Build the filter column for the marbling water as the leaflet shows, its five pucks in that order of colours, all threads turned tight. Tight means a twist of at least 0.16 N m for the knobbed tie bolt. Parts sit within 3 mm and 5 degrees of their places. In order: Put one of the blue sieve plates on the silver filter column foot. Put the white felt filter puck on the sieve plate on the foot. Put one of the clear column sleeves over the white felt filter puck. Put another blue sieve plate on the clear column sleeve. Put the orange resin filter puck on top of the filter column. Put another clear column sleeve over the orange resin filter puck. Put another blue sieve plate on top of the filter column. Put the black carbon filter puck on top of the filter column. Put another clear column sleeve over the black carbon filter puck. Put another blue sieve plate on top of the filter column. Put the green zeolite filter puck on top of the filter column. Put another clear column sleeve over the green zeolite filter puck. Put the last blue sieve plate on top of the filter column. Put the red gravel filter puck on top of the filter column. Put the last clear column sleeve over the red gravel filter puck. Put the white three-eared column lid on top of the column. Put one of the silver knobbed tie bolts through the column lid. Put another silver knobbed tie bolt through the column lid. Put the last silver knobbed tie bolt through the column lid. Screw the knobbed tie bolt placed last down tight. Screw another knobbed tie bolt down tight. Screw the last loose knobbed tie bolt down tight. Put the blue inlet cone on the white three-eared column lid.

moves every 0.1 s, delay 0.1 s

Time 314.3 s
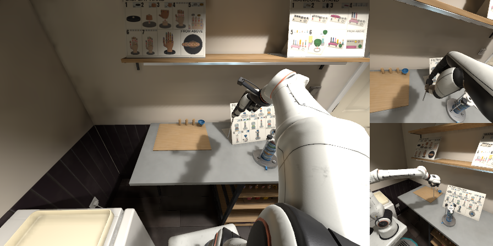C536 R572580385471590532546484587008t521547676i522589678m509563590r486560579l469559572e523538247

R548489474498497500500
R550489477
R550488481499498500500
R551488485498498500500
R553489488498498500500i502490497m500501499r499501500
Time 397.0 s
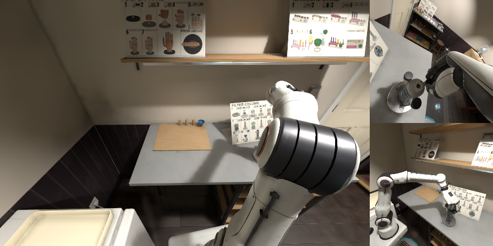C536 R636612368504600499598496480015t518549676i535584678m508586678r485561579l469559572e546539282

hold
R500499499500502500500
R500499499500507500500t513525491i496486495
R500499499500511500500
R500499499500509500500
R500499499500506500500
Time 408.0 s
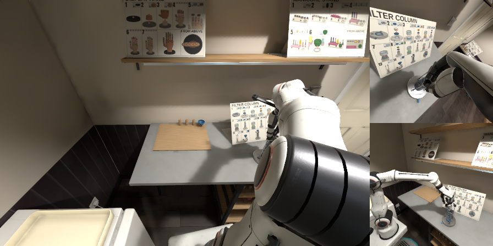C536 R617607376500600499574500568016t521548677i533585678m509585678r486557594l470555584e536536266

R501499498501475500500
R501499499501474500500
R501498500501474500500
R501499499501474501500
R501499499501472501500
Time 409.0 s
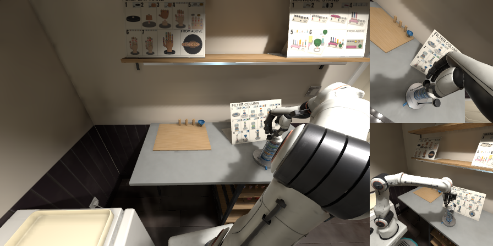C536 R618606375501600501465499594016t521548677i533585678m509585678r486557594l470555584e553540278

R501500500499460502500
R501500501499460502500
R500500501498462502500
R500500501498464501500
R499500501498469501500
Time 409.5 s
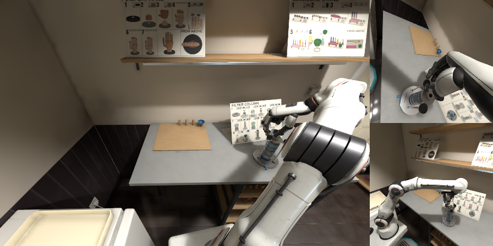C536 R618606376501600502412500548016t521548677i533585678m509585678r486557594l470555584e571551294

R499500500498482502500
hold
R498499499499499501500
hold
hold
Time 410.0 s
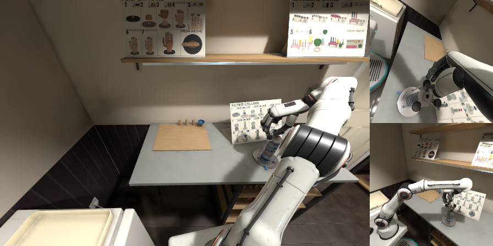C536 R618606376499600501408499538016t521548677i533585678m509585678r486557594l470555584e575556299

hold
R499506499
R499512499500502500500
R499509499500514500500
R499503499500527500500
R499500498501535499500
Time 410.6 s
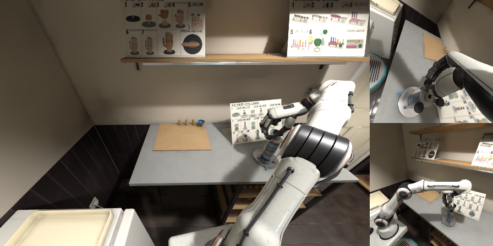C536 R618610376498600500414499551019t521546677i534586678m509586678r486557594l470555584e572552294

R499499498501538499500t501503499
R498498497502540499500i500498499
R498498498502539498500
R498497498502539498500t501504499
R498497498502538498500m500497499
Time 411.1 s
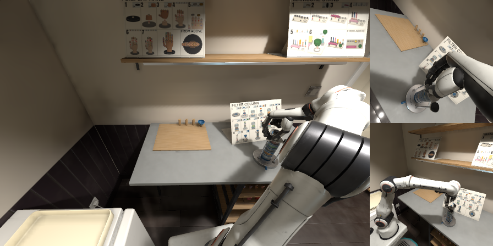C536 R618610376498600499469500595019t521546677i534586678m509587679r486557594l470555584e554540279

R498497498502536498500t502504499
R498497499501533498500t502505499i499498500
R498498499501531498500i499497500m499496498
R498497499501528498500
R498497499500526498500m499495498
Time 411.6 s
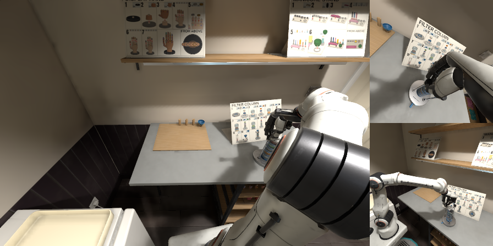C536 R618610376499600501536500593018t521547677i534586679m509587678r486557594l470555584e540536268

R498498499500526498500t501505499m500495498
R498498500500525498500i499496499
R498498500500525499500i499496498m500495498
R498498500500525499500m500494498
R498498500500527499500i500496498
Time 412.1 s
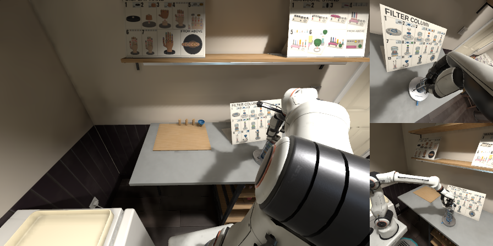C536 R617610376499600501572500569018t521547677i534586678m509587678r486557594l470555584e536536266

R498497500500529499500t501505498
R498497501499530499500i499495498m500493497
R498498501499534499500i499495499
R498498501499538499500t501506499
R499497501499540499500i499495499m500492497
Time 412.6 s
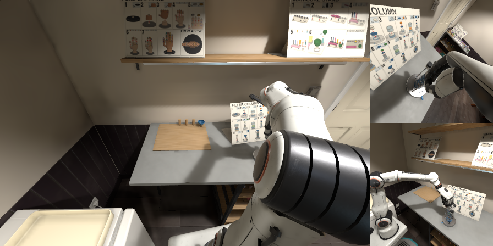C536 R617610376501600501600499510018t521547676i534586678m509587678r486557594l470555584e539537274

R499498501499540500500
R499498501499540500500
R499498501499539500500
R500499501499540501500i498495499
R500499501499539501500m500492497
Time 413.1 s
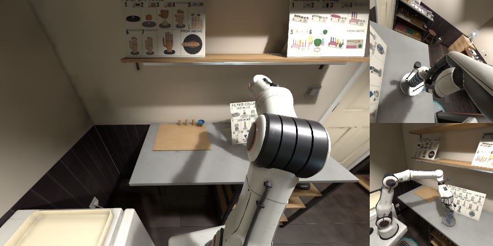C536 R617610376502600501584499445017t521547677i534585678m509586678r486557594l470555584e548544296

R500500501498534501500
R500500501499531501500t502507498i499495498m500493496
R500496501499523501500
R499490501
R499490500500495501500i500498499
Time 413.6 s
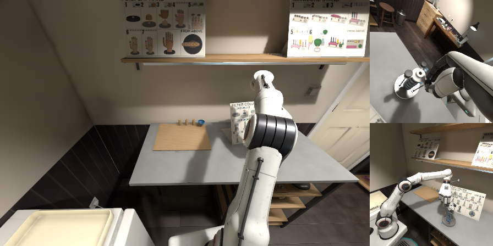C536 R618608376501600499543498410010t522551676i532581677m510585677r486557594l470555584e556555311

R499493499500482501500t499498501i501503501m499495498
R499497498500475500500t499495502i501504502m500504503
R498498498501470500500t499495501i501504501m500506503
R498498498501465500500m500505502
R498497498501463499500
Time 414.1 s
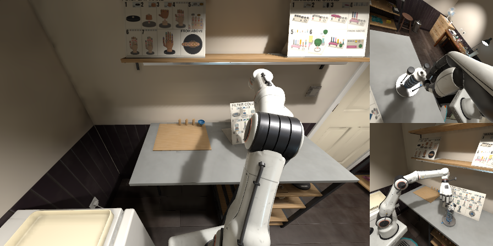C536 R618607376500600498580499440015t522548676i534585678m509584677r486557594l470555584e549545297

R498497498501461499500
R498498498502460499500
R499498497502460500500
R499497497502461500500
R499497498502460499500
